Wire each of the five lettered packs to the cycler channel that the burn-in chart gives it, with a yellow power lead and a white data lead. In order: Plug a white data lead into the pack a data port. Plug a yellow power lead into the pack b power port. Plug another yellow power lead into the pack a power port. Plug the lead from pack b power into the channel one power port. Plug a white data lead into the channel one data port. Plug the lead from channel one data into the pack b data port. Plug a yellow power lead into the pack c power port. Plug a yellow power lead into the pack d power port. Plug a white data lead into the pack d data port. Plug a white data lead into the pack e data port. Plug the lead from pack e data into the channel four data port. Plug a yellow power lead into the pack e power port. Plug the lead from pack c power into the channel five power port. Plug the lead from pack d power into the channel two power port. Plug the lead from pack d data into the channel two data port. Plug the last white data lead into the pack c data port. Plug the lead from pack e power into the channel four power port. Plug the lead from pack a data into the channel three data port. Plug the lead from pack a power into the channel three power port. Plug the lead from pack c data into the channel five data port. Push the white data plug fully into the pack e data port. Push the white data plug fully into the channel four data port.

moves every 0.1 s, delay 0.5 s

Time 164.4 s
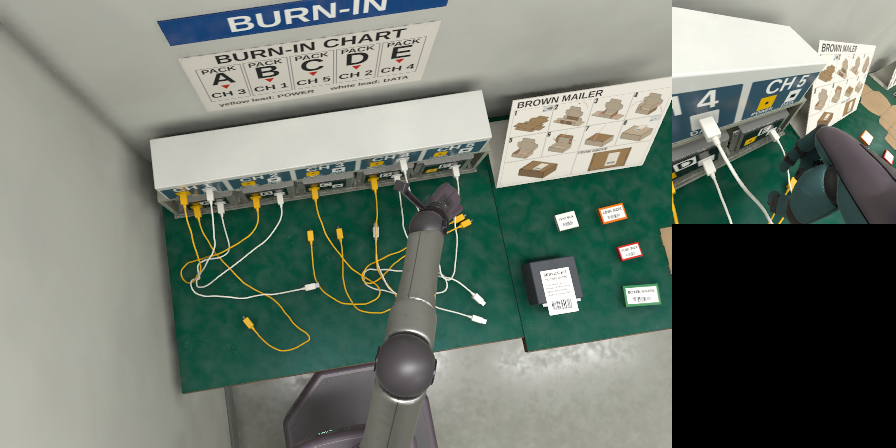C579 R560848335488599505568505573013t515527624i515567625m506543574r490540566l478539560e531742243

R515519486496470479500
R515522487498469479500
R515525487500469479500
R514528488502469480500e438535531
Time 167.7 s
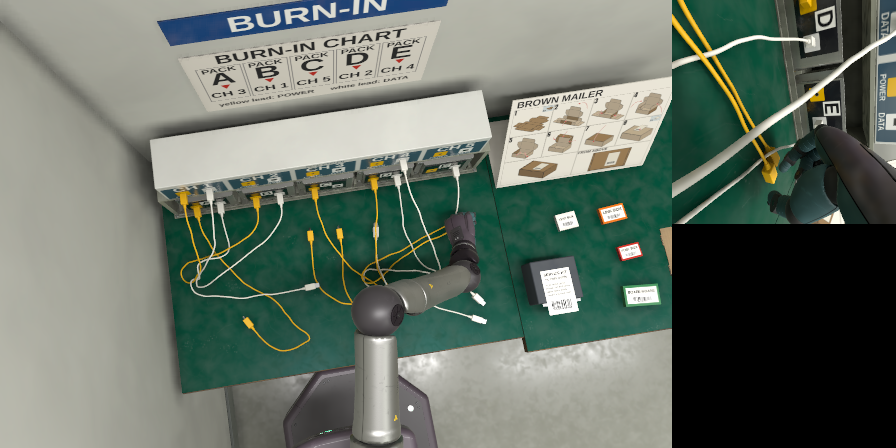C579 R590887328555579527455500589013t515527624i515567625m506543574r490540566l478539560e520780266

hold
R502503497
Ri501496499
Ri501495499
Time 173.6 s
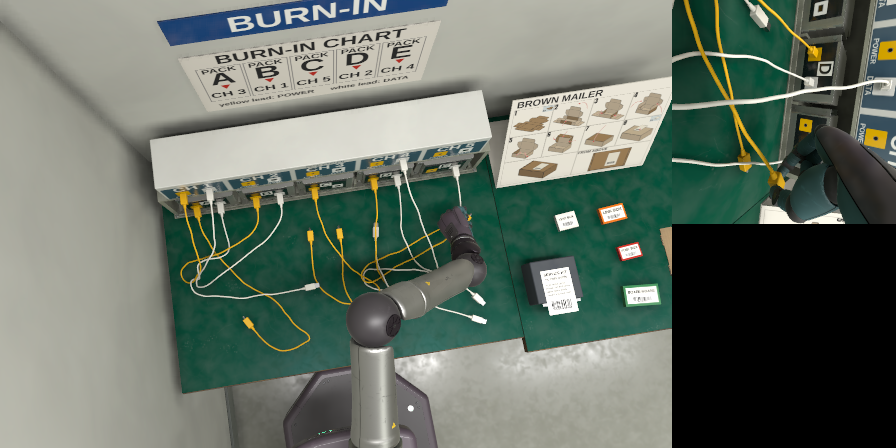C579 R582872330555572543423522560004t515533624i516559625m506545563r490541556l478541551e518769262

R483503528499471490500
R485502528500479493500
R487501525501486496500
R491500516
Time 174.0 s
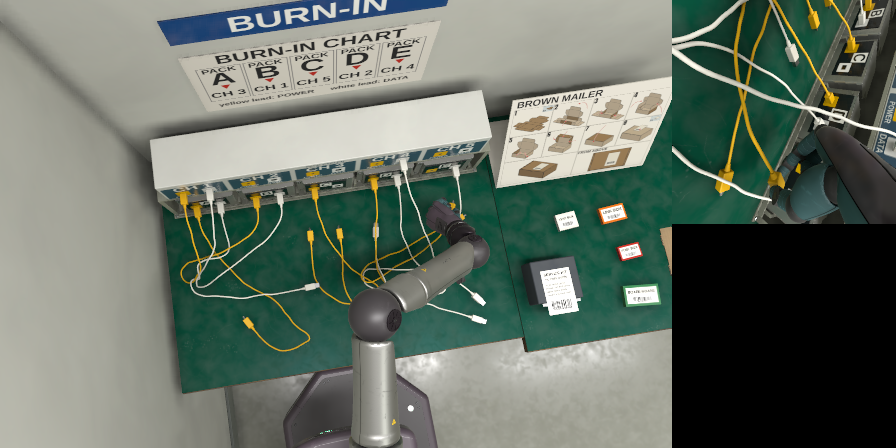C579 R573874338541569560409537520004t515533624i516559625m506545563r490543555l478542551e519776265

R496500507501497499500
hold
R500499499
hold
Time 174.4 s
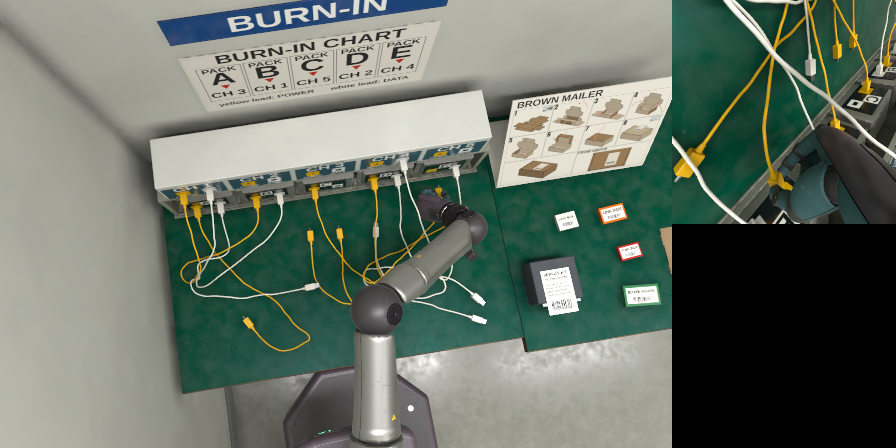C579 R567875349527566570412547489004t515533624i516559625m506545563r490543555l478542551e520783267

hold
hold
hold
hold
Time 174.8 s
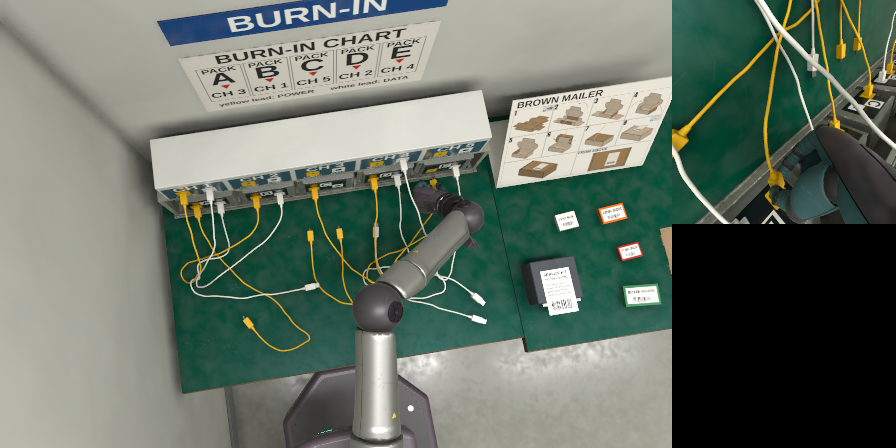C579 R565876352525565572413548486004t516533624i516559625m506545563r490543555l478542551e520784267

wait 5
R500499500
R501501502500499500500
R501504505
R501506507500498500500
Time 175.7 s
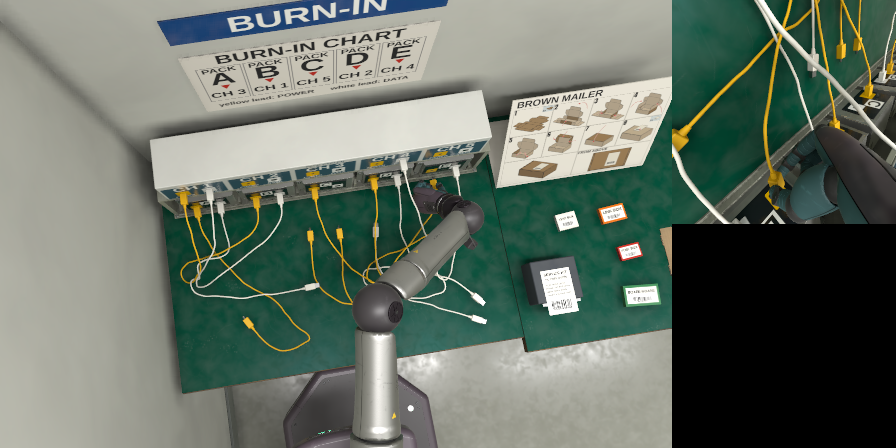C579 R565876352525565572413548486004t516533624i516559625m506545563r490543555l478542551e520784267

R500506508500498500500
R500504507
R499501506
R499500506t500514496
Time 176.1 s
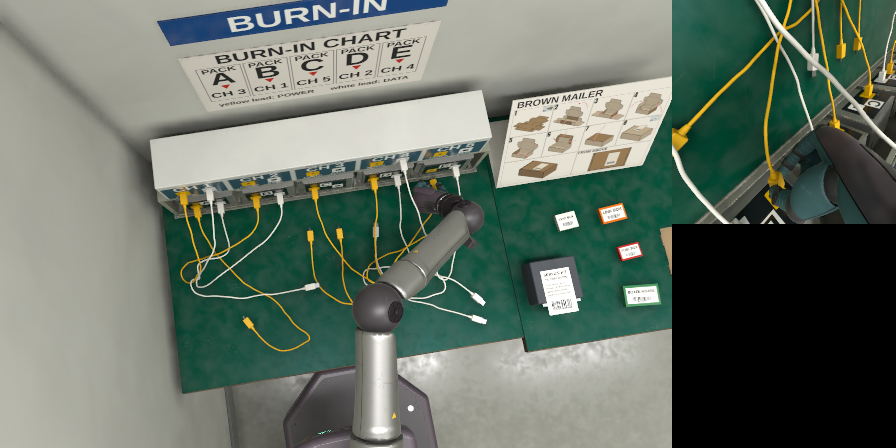C579 R565876353524565572413548486004t516533624i516559625m506545563r490543555l478542551e521785267

R499499506
R499499506
R499499506500499500500
R499499505
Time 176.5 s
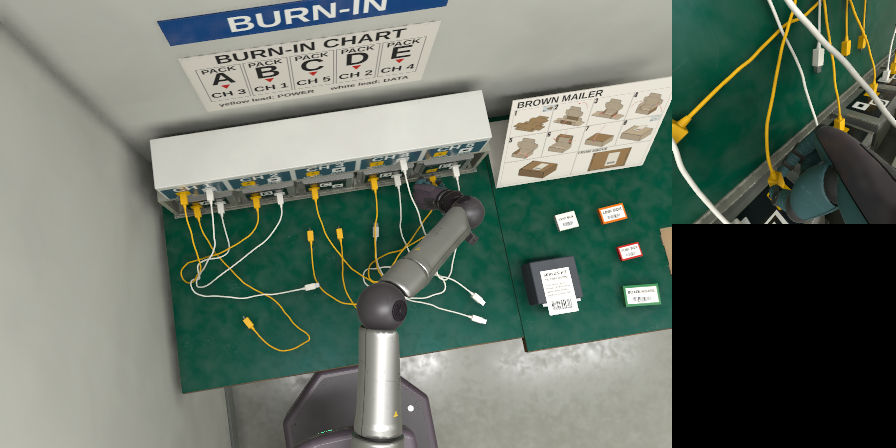C579 R565878356523565572414548484004t516533624i516559625m506545563r490543555l478542551e523789268

hold
hold
Rt499517494i503482493r500500501
R499499503t501527488i505473487m500500501
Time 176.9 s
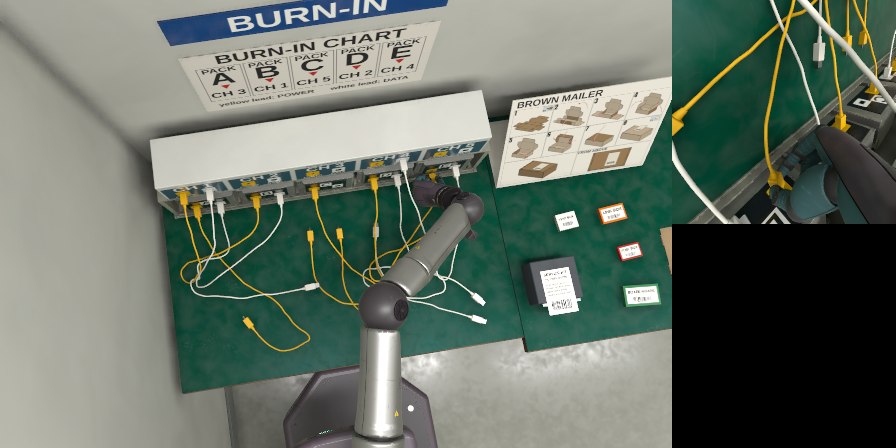C579 R565878358523565572414548484004t516533624i516559625m506545563r490543555l478542551e524790268

R498499505t501530486i506470485
R498499507
R498499509500499499500i505469484m500500499r500500499
R497499510t501528487
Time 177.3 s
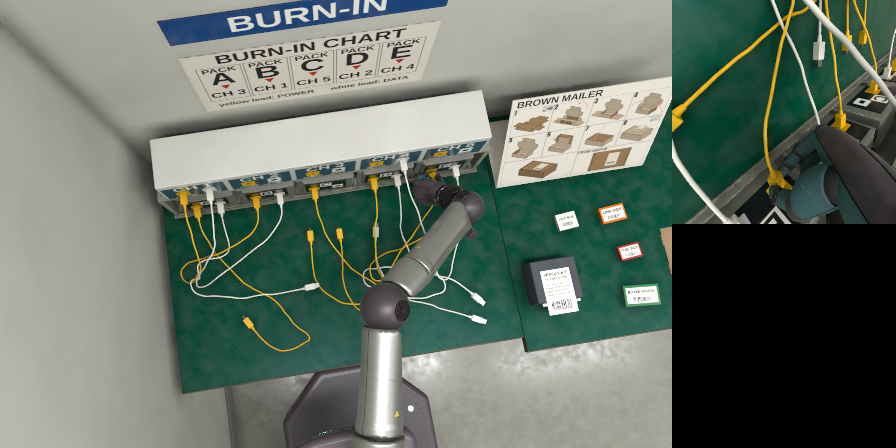C579 R565878358522566572414548483003t516534624i516559625m506545563r490543555l478542551e524791268

R497499511
R497498512t502528487i505469484
R498499510
hold
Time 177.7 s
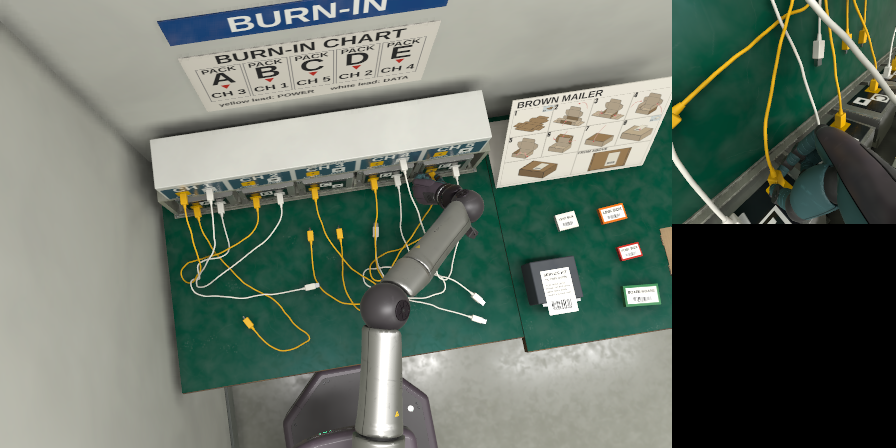C579 R565878359523566572414548483002t516535623i516559625m506545563r490543556l478542551e525792268

hold
R499499503501500500500t501522491i504476489
R500499500500500500500t500508498i501491498
R500499499t500499500i500501500
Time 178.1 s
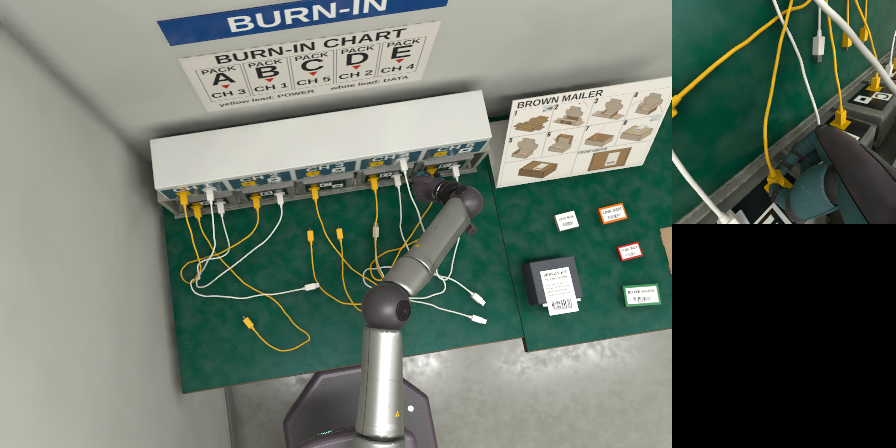C579 R565878360523566571414548482002t518535623i517559625m506545562r490543556l478542551e525793268

R500498498t500497500i500503500
R501497489t500495500i500504500
R502495476500501501500t498494500i499506499m500499505r500498504l501498502
R502492461497508501500i499504500m500499504r500499504l501497503
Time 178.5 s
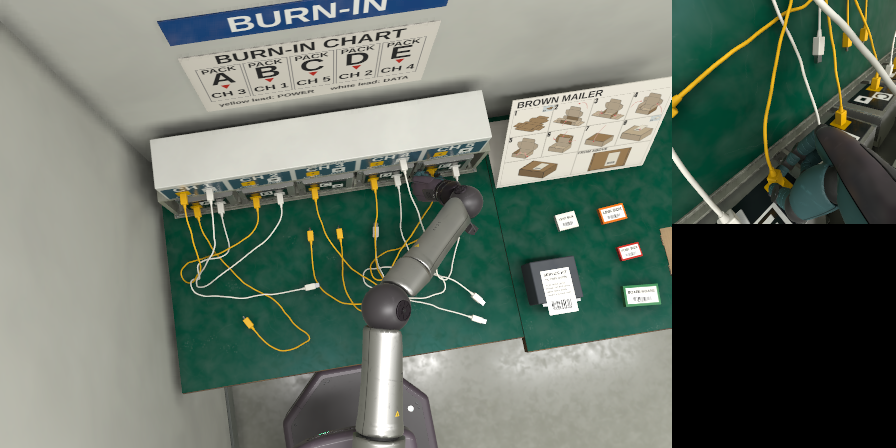C579 R565878360523566571414549482003t518534623i516559625m506545562r490543556l478542551e525793268

R502490450493517501500t498498501m500499507r500498507l500498505
R501488443490525502500
R502488439488531503500m500501504r500500503l501499503
R502488441487534505500m500501503r500500502l501500502
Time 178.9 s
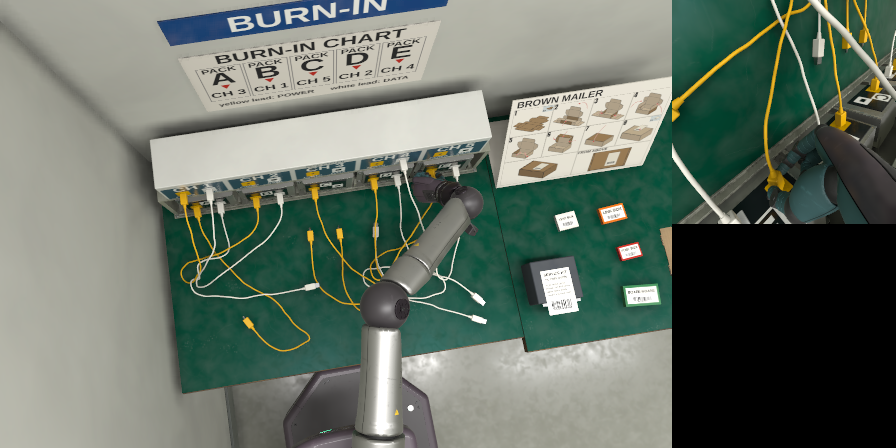C579 R565877357523566571414548482010t517529624i516564625m506544564r490542557l478541552e523790268

R503488445487535506500r500500502
R502489449487536508500m500500502l500500501e476484490
R500490452488536509500r500500501l500500501
R493492456489535510500m500500502l500500501
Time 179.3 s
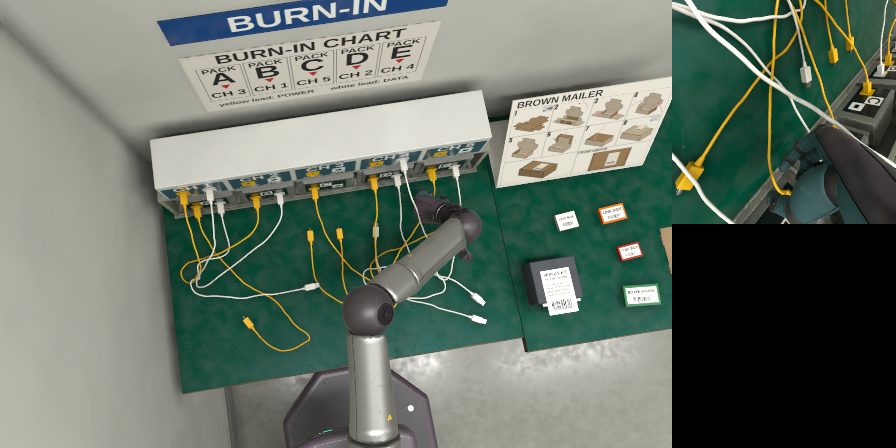C579 R567874338538573557411545501013t515527625i515567626m507544570r490541563l478539557e512777265

R486493460490535510500
R478494466491535511500
R472496473493535512500
R467497480494535513500
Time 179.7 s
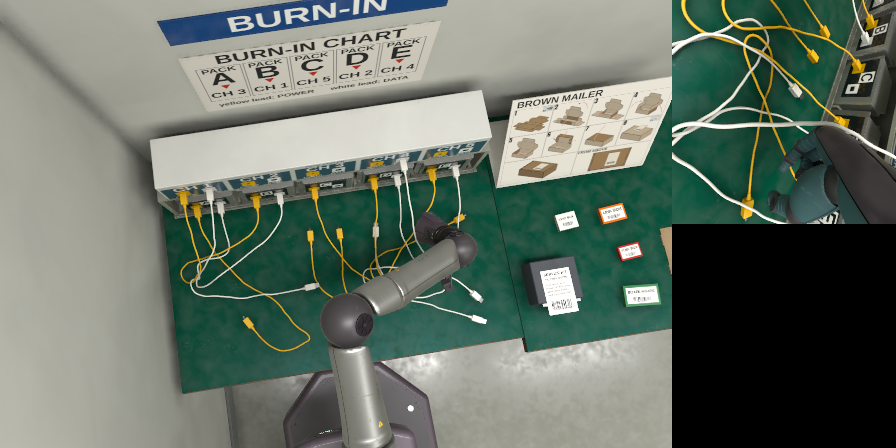C579 R568871318548584525414540533014t515527625i515567626m507544573r490541565l479538558e503769260

R464499484495535513500
R463499487497535514500
R463500488498535514500
R464500487500535514500
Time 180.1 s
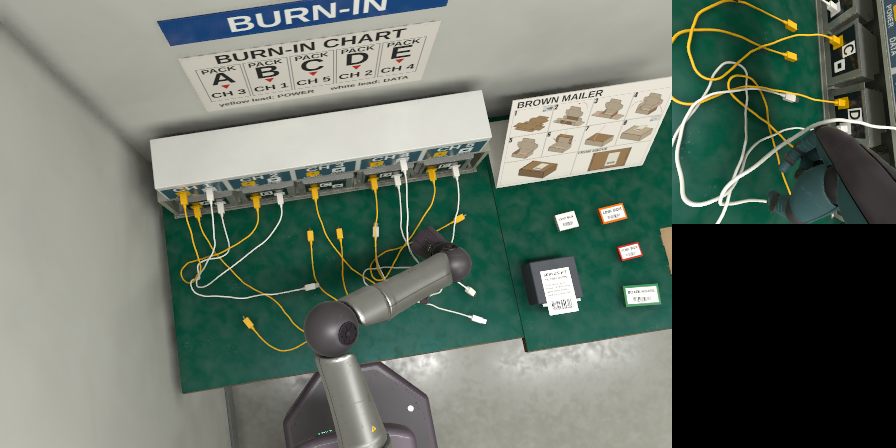C579 R561869304541591495430534563014t515527625i515567626m507544574r490541566l479539559e496764256

R464500487501535514500
R464500486502535514500
R463500485503535514500e481487481
R463500484505535513500t502497500
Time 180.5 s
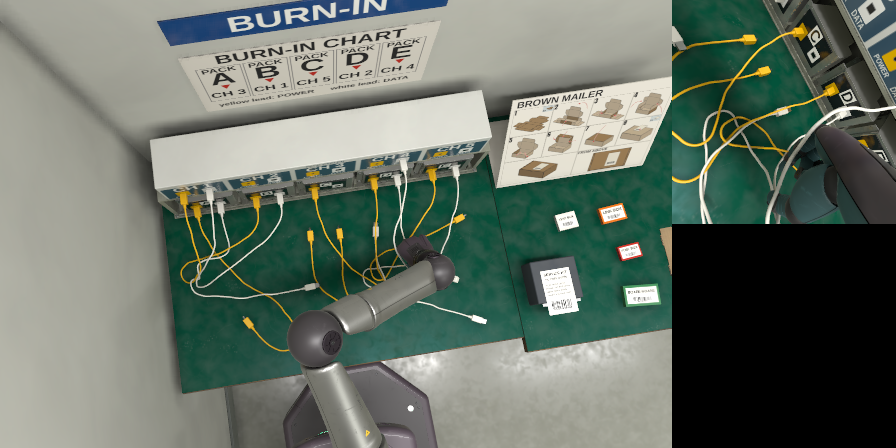C579 R547869299518596478458528586014t515527625i515567626m507544574r490541566l479539559e490761252

R461500482506535512500t505492501
R458501480507535512500t508485503
R455502477508535511500t510477506e469490466
R452502474509535510500t512468508e459496460
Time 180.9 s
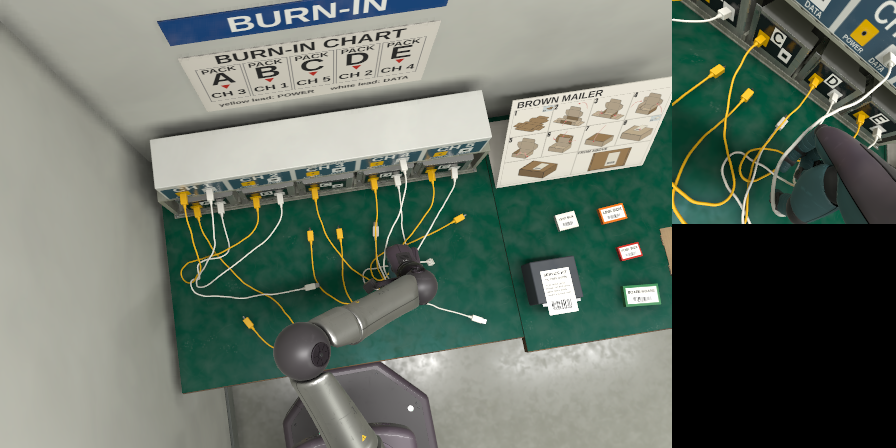C579 R533869295492597478494522597007t511533623i515567626m507544574r490541566l479539559e484756246

R448502472511535508500t512460509e448503452
R453501479512536506500t501491501e442511444
R452505483512535506500t495506499i501487499e438521436
R449508490513534505500t495510499i502478499e437532429
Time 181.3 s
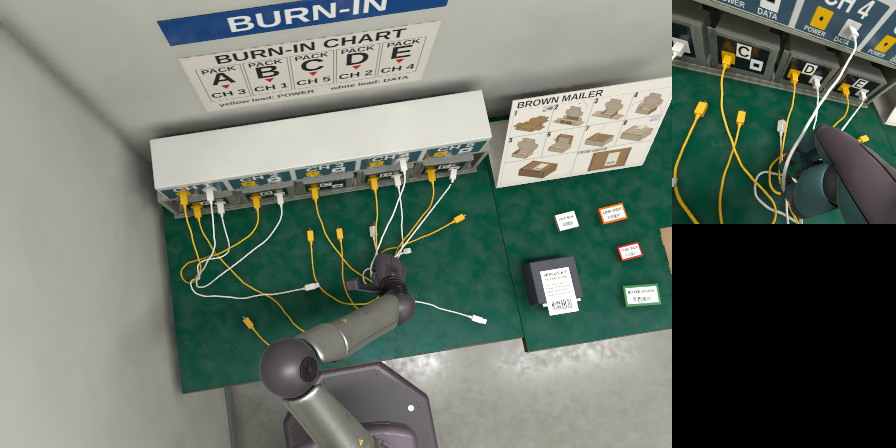C579 R521869292470595494533516593000t510551617i515567626m507544574r490541566l479539559e478751238

R452508504514535504500i500492499e442544432
R461513525514535503500i500500499e452555450
R471517540514535502500i500502500e462565471
R480519550513532501500i500502500
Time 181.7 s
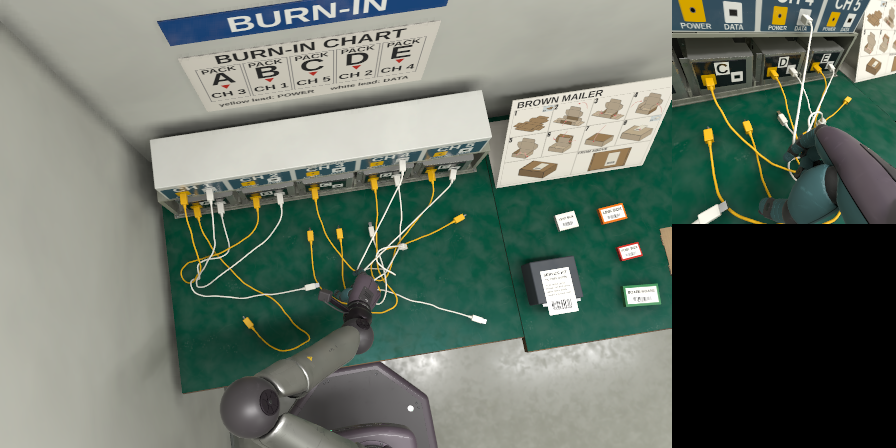C579 R503870285464591521568510572023t518520625i515572626m507544574r490541566l479539559e459753219

R485518550511528500500t500501500
R490515544508520499500
R494512534505513499500
R497506520503506500500
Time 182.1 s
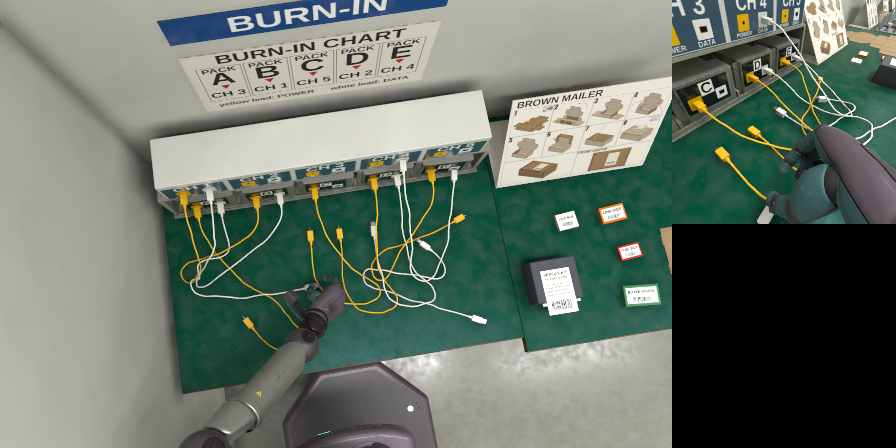C579 R488874292477584550592503538014t516526625i515565625m507544575r490541566l479539559e441771200

R499502509
hold
hold
hold
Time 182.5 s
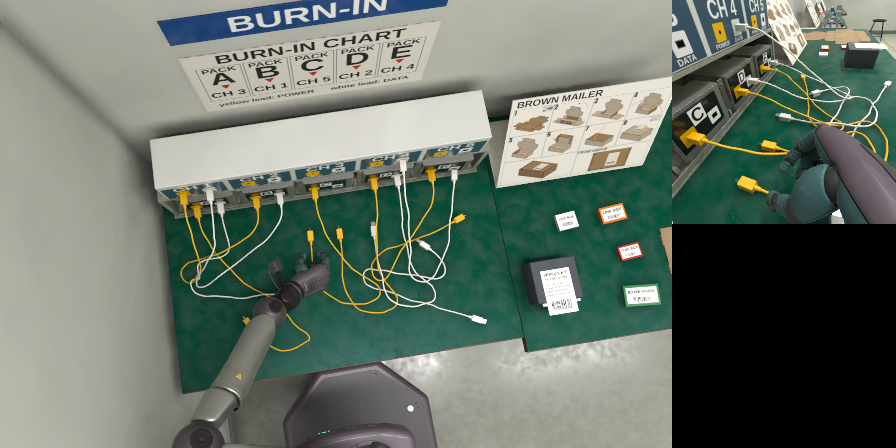C579 R484879309493578563599500511013t516527625i515566625m507544575r490541566l479539559e436791203

hold
hold
R502499499
hold
hold
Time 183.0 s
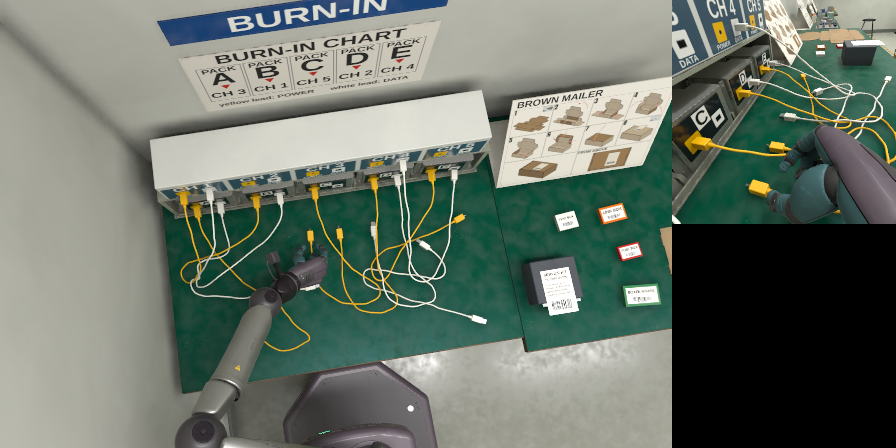C579 R484880312494577564600500509013t516527625i515566625m507544575r490541566l479539559e436793205

R501499500
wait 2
R500506505
R499513510499501499500
R499520515
R500521516t499506500i500497501
R500519514499500500500
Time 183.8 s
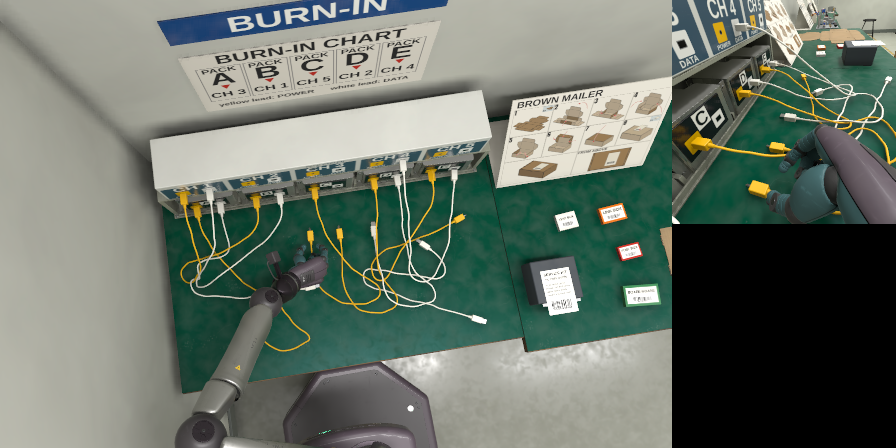C579 R484880312494577564600500509013t516527625i515566625m507544575r490541566l479539559e436793205

R500515511t499506499i500495500
R500509506t500506500i501493500
Rt500501500i500493500
Rt501503499i501496499
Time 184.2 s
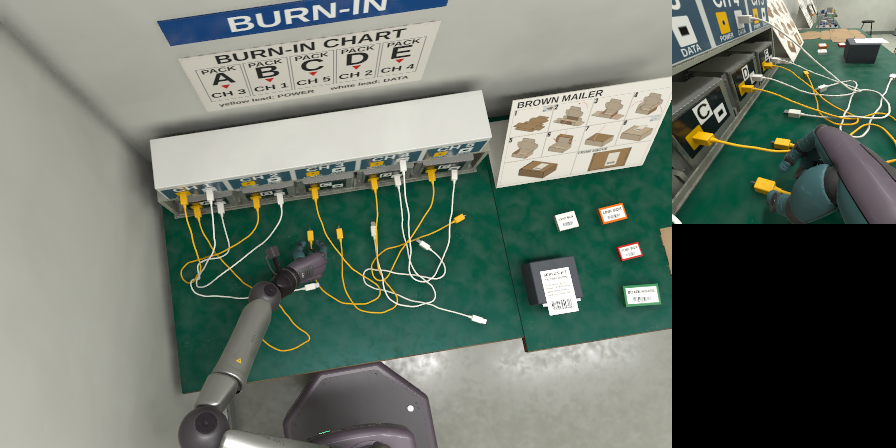C579 R484886317495577563600499508012t515528625i515566625m507544575r490541566l479539559e437799210

Rt501509496i501491496m500499497r500500498l500501499
Rt502516494i503487494r500500497l501500497
Ri502486495m500500497l501501497
Rm500500497r500500497
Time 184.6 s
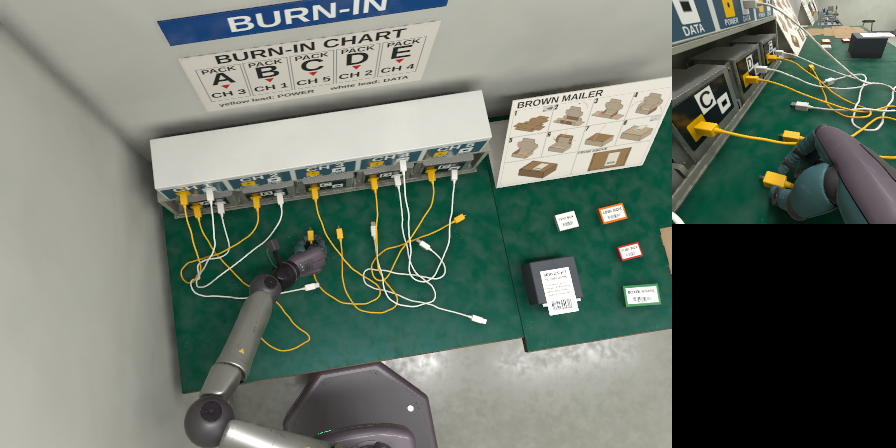C579 R483890319495578562600500508004t515533625i515561627m507544575r490541566l479539559e438802213

R501497499m500500497r500500497l500500498
R501489499m500500497l500500498
R502478499t501514496m500500497r500500497l500500498
R505464500
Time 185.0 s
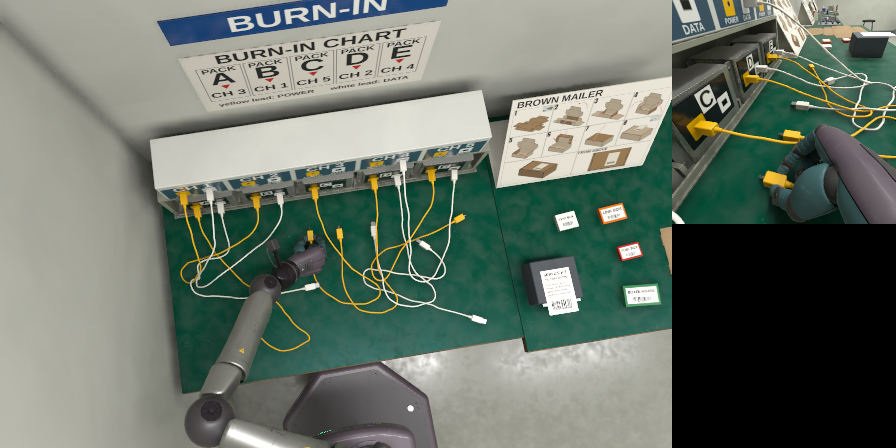C579 R483890320495578562600500508002t515534624i516560625m507544572r490541563l479539557e438802213

R511455500m500500497r500501497l500501498
R528453501501499500500
R545456502m500500497l500501498
R560463502m500501498r499501499l500501499
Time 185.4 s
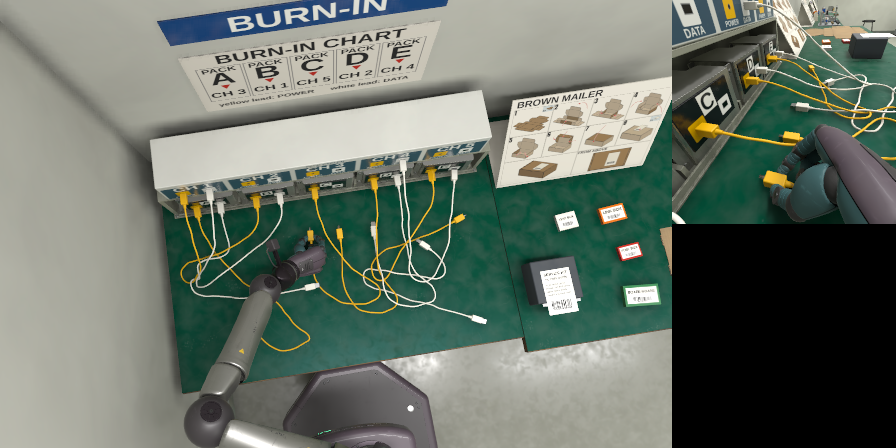C579 R483887319495578562600500508003t515534624i515560625m507544568r490540560l479540554e438800212

R565468503500499500500
R568472502500498500500
R568473503501498500500
R568473502
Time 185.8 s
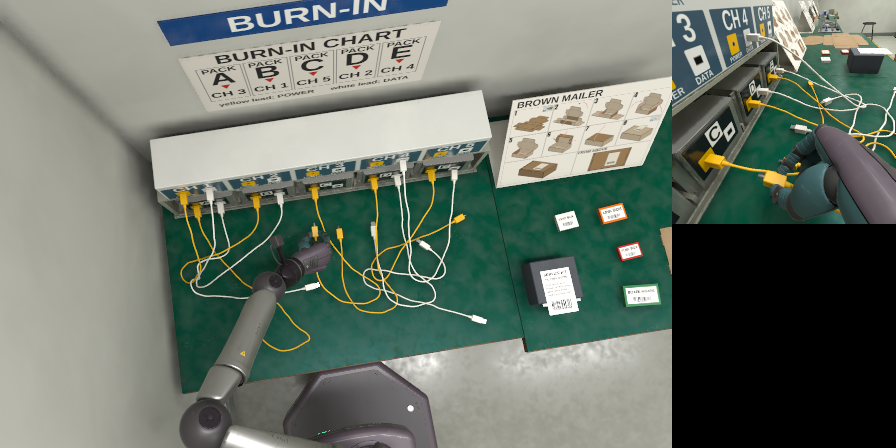C579 R491871320495578563600499509003t515534624i516560625m507544565r491541557l478541552e440786213

R568473502501499501500
R568473502501498501500
R569473503
R569473503501498500500
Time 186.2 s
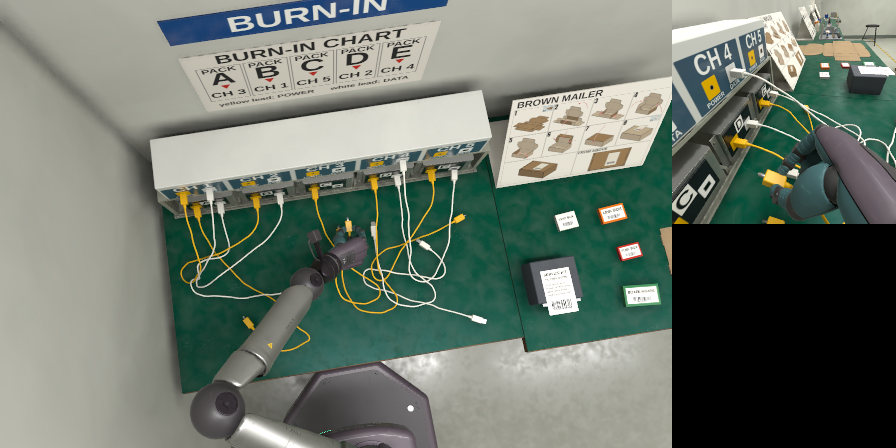C579 R515861321493578563599500511003t515534624i516560625m507545563r490542556l478541551e450772224

R568473503e561468520
R567474508e564472517
R563477517500499500500e565478516
R547484535
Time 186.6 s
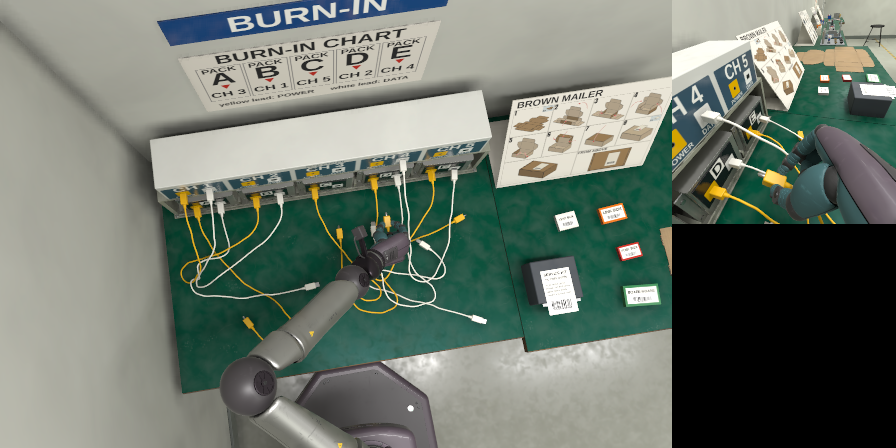C579 R539851323491577563599500513003t515534624i516560625m507545563r490542556l478541551e468758235

R529493551501499500500
R510501558
R499506555
R494506544
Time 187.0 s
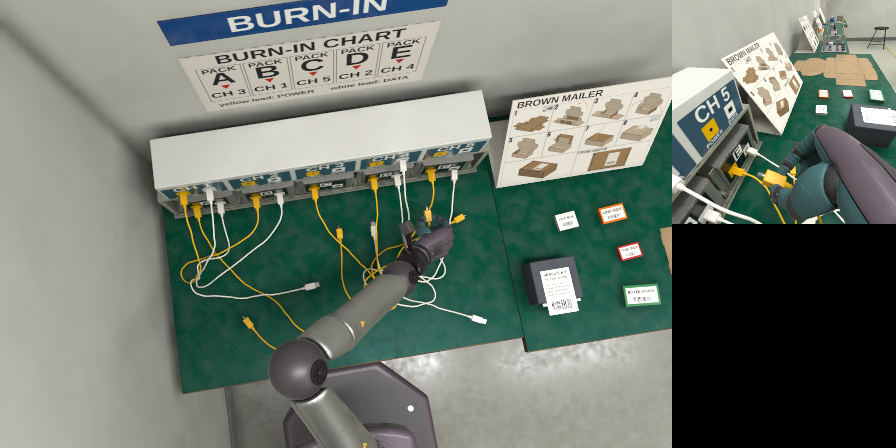C579 R562843326490577564599500515003t515534624i516560625m507545563r490542556l478541551e490748242

R493505533
R496503519
R498501508
hold
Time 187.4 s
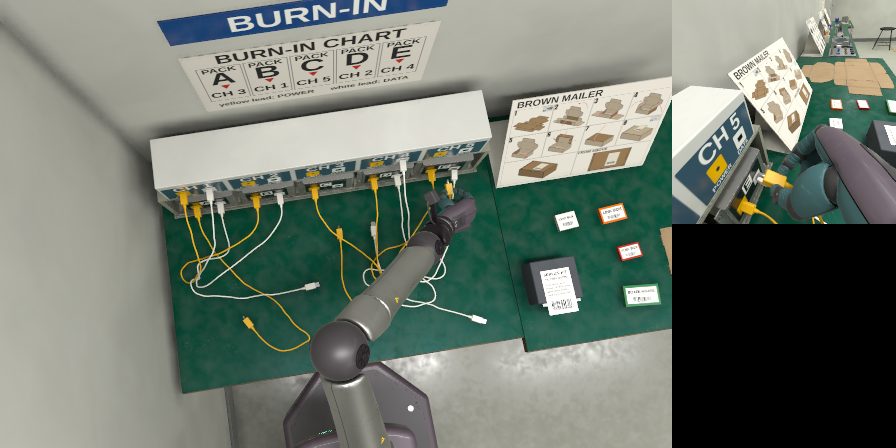C579 R569842345490576564599500516003t515534624i516560625m507545563r490542556l478541551e503752250

hold
hold
hold
hold
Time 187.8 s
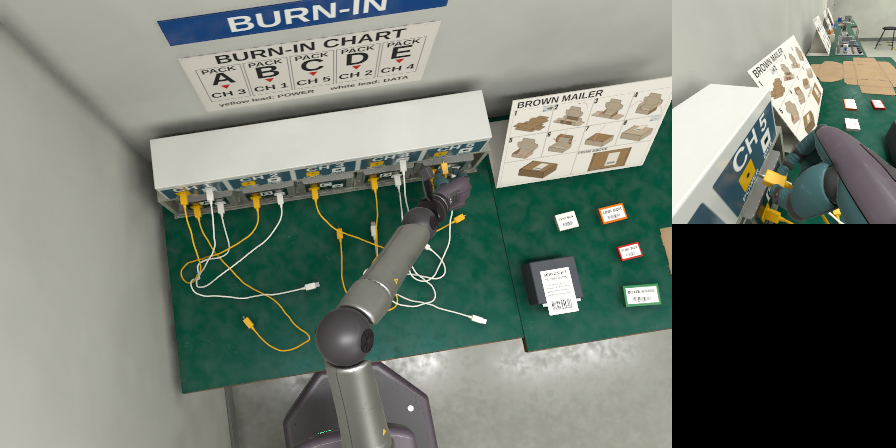C579 R567844354490576564599500516003t515534624i516560625m507545563r490542556l478541551e504757254

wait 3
R499500501496498500500
R498500503493496499500
R499499505491495499500
R499499505491496498500e523494500
R500499505494497499500e517497500
R499498505e509501502
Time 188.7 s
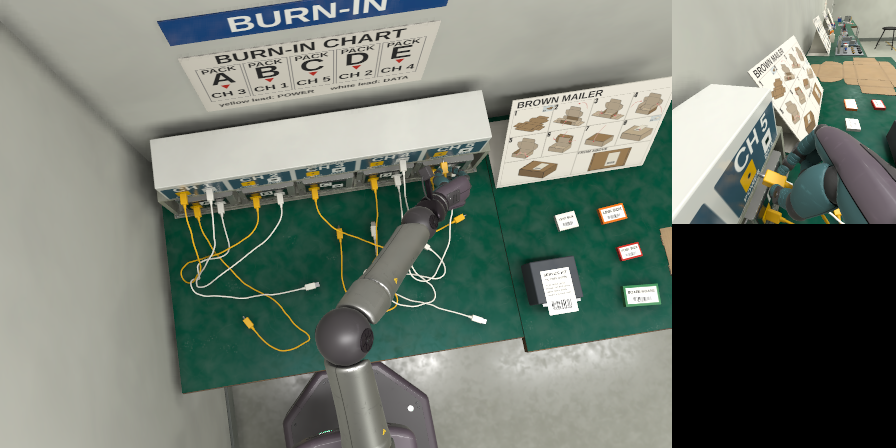C579 R567844354490577563599500516003t515534624i516560625m507545563r490542556l478541551e504757254

R499498505499500501500e504504503
R498499506500502501500e503504503
R498499506500503502500e503505503
R497499505500504502500e502504503
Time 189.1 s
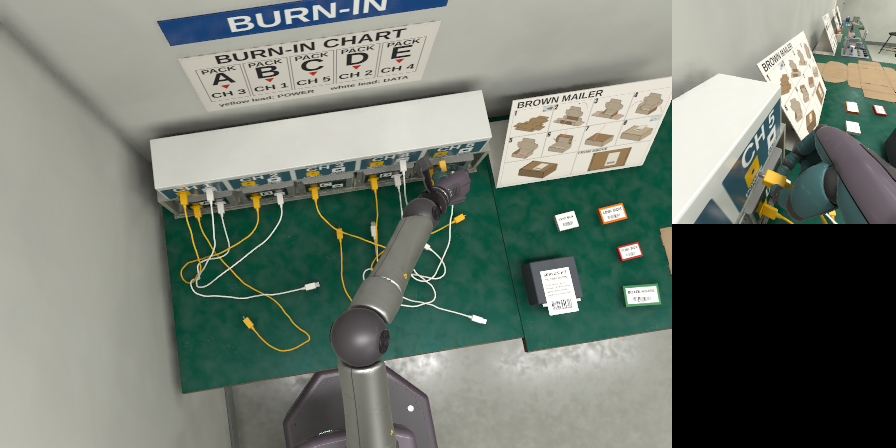C579 R567844356488583554598500521003t515534624i516560625m507545563r490542556l478541551e512754254

R497498504500503502500i503485495m500500499r500501499e501503502
Re501503503
hold
Rt506513496
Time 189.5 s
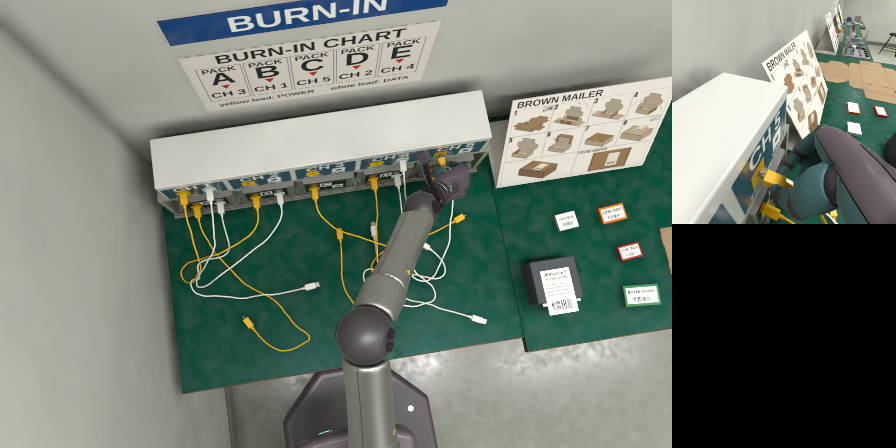C579 R566844358488584554598502519003t514535624i515560626m507545563r490542556l478541551e513755254

hold
hold
hold
hold
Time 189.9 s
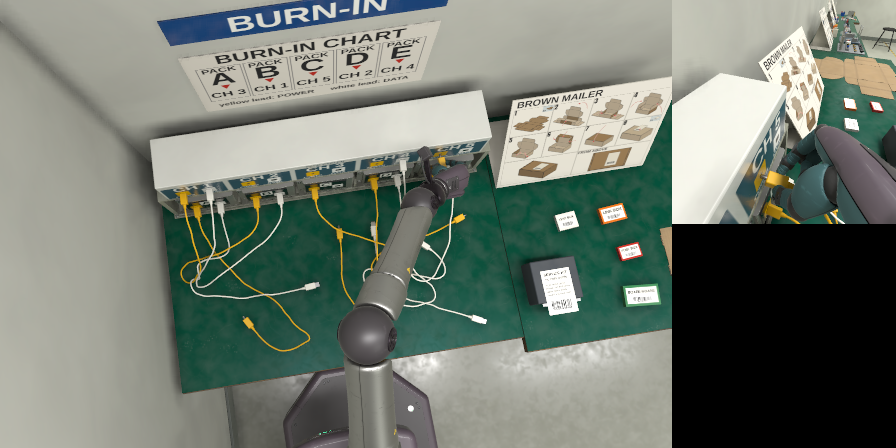C579 R566844358488584553599503516002t511535624i516560626m507545562r490543556l478541551e514756255

Rt506514496
R500499500501498499500
R502500497501496498500
R503500494501495497500
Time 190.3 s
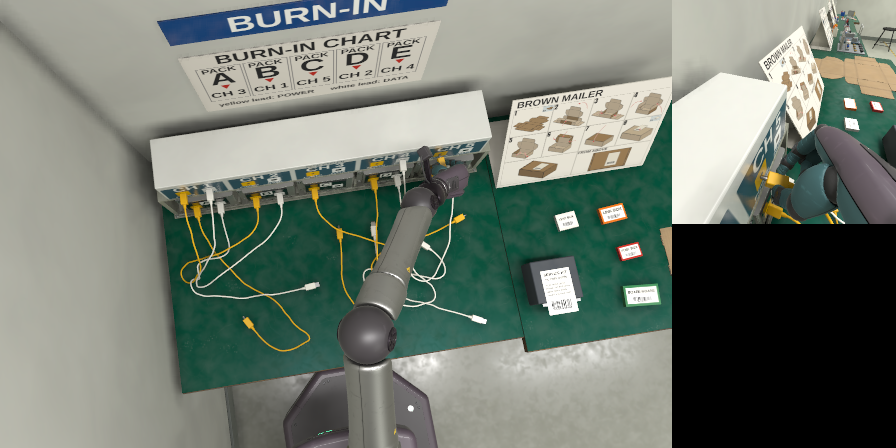C579 R566844358488584553599503516003t513535624i517560626m507545562r490543556l478541551e513756255

R504499493
hold
R502499497
R500499501
R500499503500501501500
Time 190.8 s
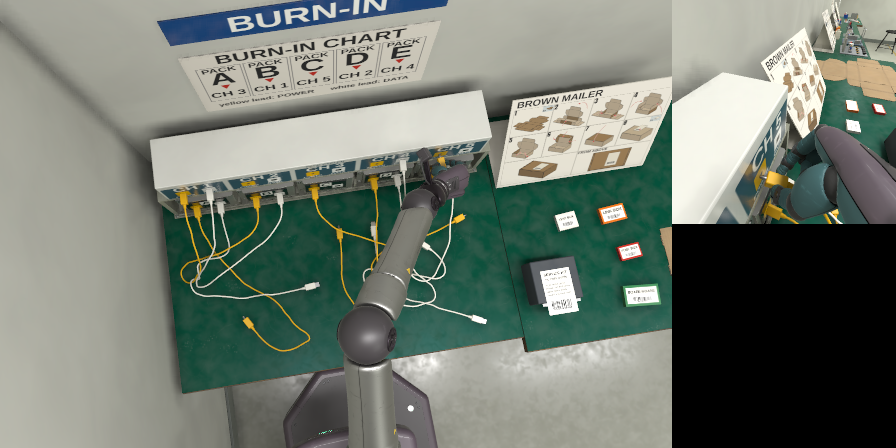C579 R566844358488584554598501520003t515534624i517560626m507545562r490543556l478541551e513755254

R498499505500502502500
R498499505499504502500
R498499504499504502500
hold
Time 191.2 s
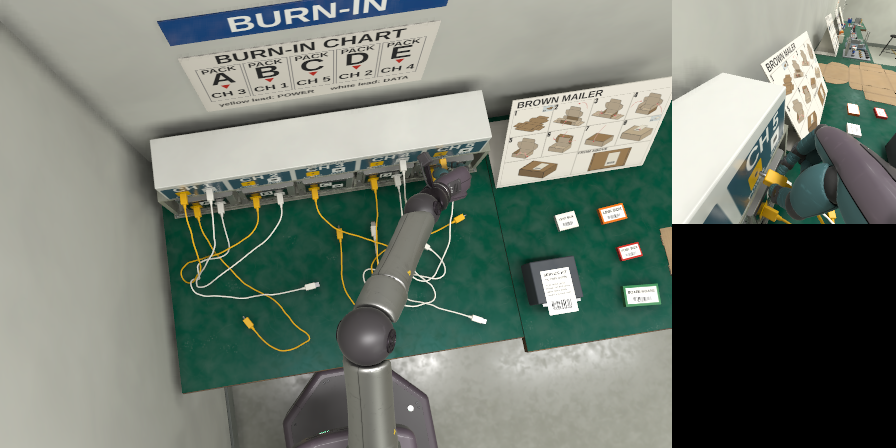C579 R567844357488584554598500521003t517534624i517560626m507545562r490543556l478541551e513755254

hold
hold
R500499499501497499500
R501500495502495497500
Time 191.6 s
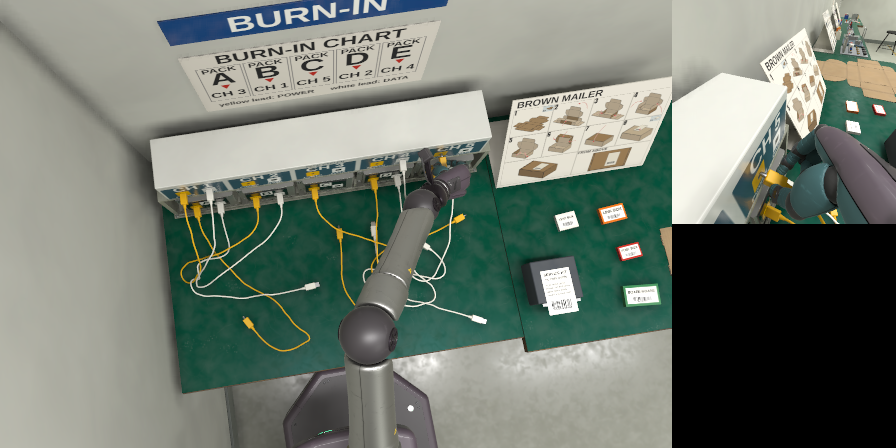C579 R567844358488584553598503517003t515534624i517560626m507545562r490543556l478541551e514756255

R501501494
R500503493
R500502495500499500500
hold
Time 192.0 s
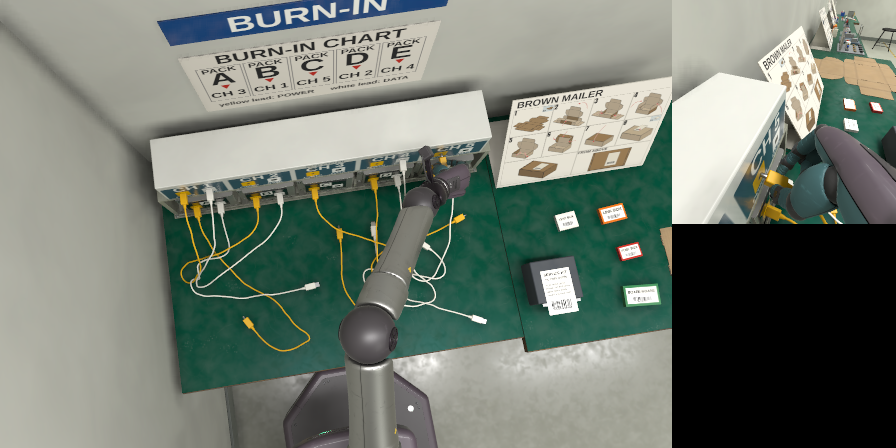C579 R567844358488584553598503517003t515535624i517560626m507545562r490543556l478541551e514756255

hold
hold
R500499501
R499500503
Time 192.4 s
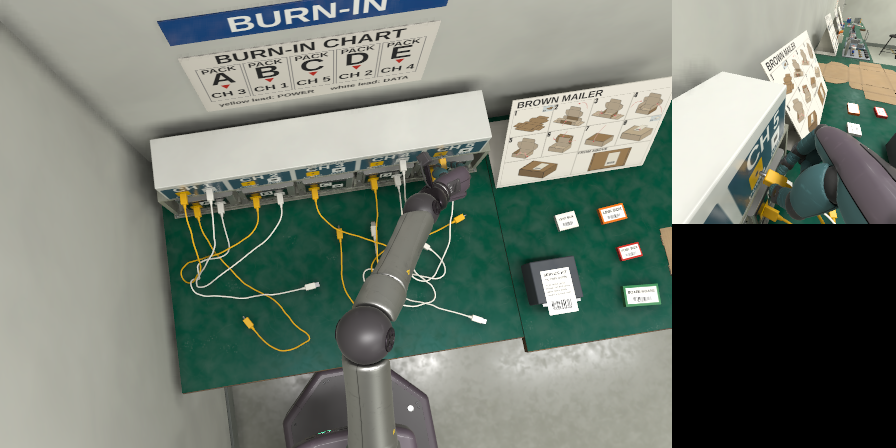C579 R567845357488584554598500521003t517534624i517560626m507545562r490543556l478541551e513755254

R499500504500501501500
R498499504500502501500
R498498504500504502500
R498498504500504502500
hold
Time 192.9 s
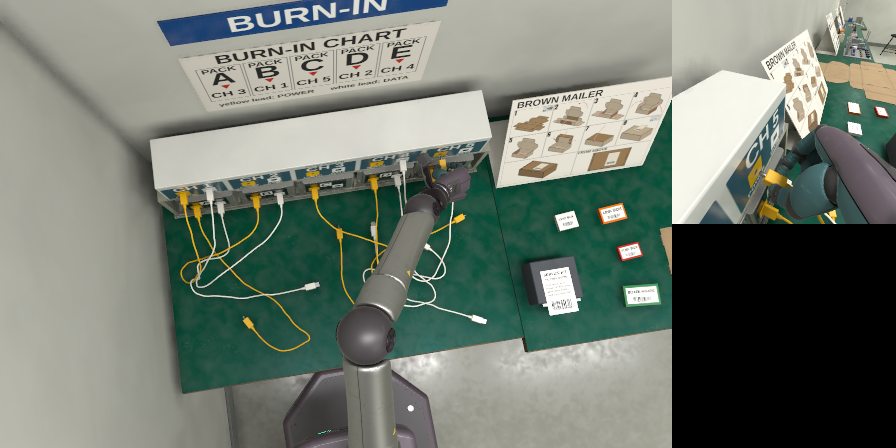C579 R567845357488584554598501521003t517534624i517560626m507545562r490543556l478541551e513755255

R499499502500501501500
R499499502
hold
hold
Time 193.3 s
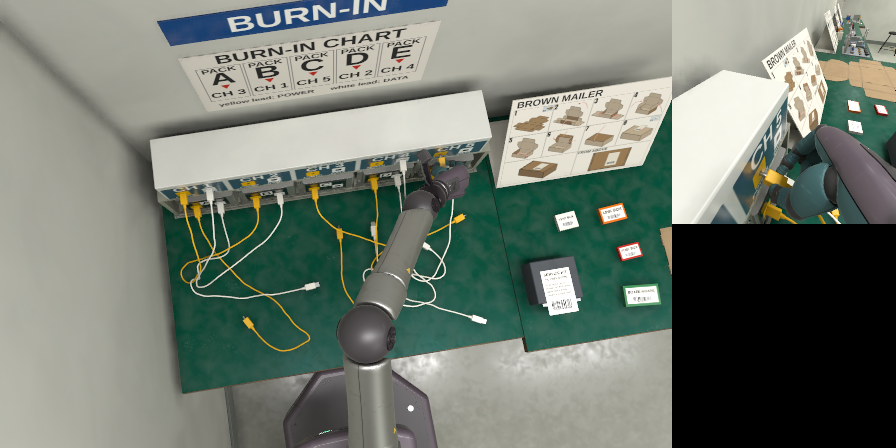C579 R566845358488584554598502518003t516534624i517560626m507545562r490543556l478541551e513757255

R499497503497500499500
R499496504494500499500
R498495504491500499500
R498495504491499499500
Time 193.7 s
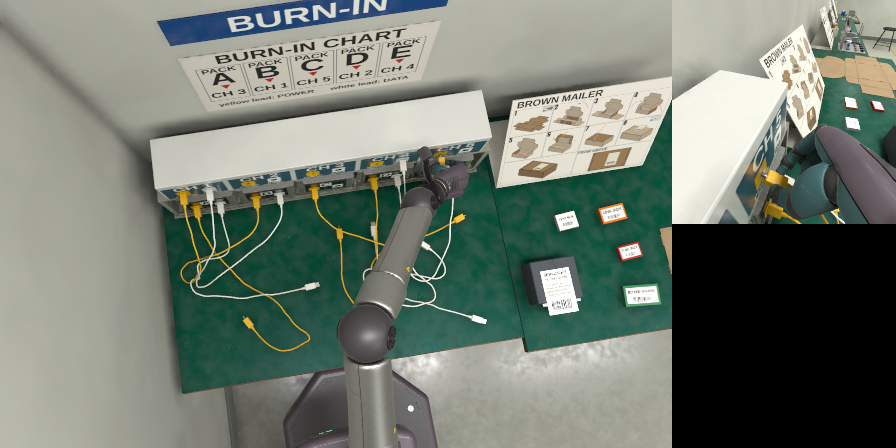C579 R566845359488584553599503517003t515534624i517560626m507545562r490543556l478541551e514757255

R498495504491499498500
R498496504492499498500
R498497503494500499500
hold
